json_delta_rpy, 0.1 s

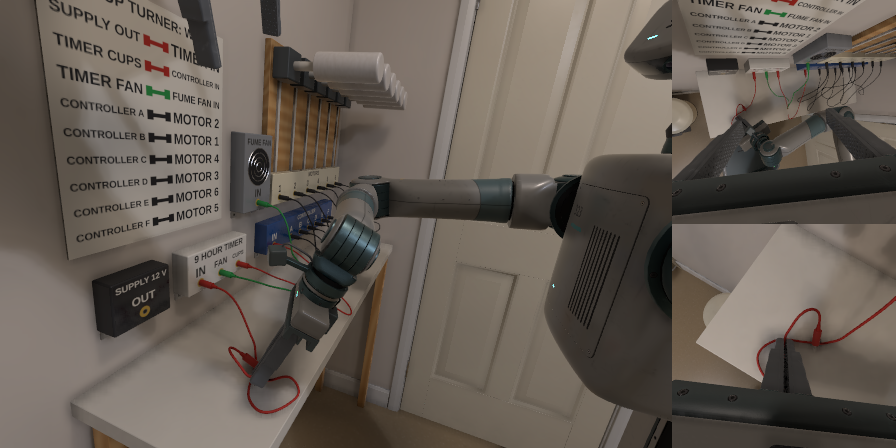R 554 152 35, 42 18 -89, 39 -92 -1, 3. L 593 165 514, 18 -49 -85, 0 -87 50, 128. Base. Camera 336 510 403, 31 -92 -25, -93 -34 10

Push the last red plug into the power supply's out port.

{"right": {"position": {"x": 0.4, "y": 0.2, "z": -1.4}, "grip": 0.00}}
